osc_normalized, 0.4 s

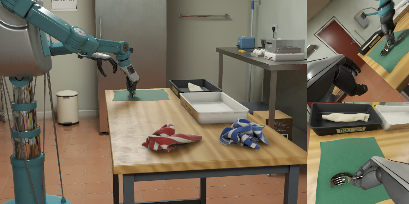R 538 -6 39, -14 58 -80, 61 -59 -53, 0, tips 13 42 124, 22 48 125, 4 51 125. L 442 209 88, 34 -5 -94, -93 13 -34, 40, tips 15 -19 125, 21 -74 125, 4 -74 125. Base. Camera 369 -2222 437, 13 97 -21, 99 -13 -1

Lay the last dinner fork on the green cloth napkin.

[0.014, 0.000, -0.039, 0.034, 0.019, -0.083, 1.00, 0.000, 0.000, 0.000, 0.000, 0.000, 0.000, 0.000, 0.000, 0.000, 0.000, 0.000, 0.000, 0.000, 0.000, 0.000, 0.17, 0.000, 0.000, 0.000, 0.000, 0.000, 0.000, 0.000, 0.000, 0.000, 0.000, 0.000, 0.000]
